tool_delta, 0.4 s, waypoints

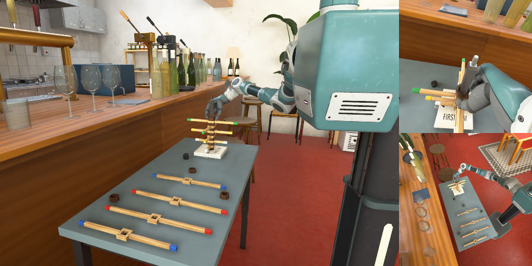R 70 282 1288, -26 91 -33, -83 -2 56, 28, tips 15 17 124, 15 77 126, 7 43 73, -10 42 63, -21 39 58. Base. Camera 1215, 0 28 96, 100 -1 0

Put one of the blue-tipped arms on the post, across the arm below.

R495500491500500500503t500498500i500502500m500500501r500499502l500500501 B500500500
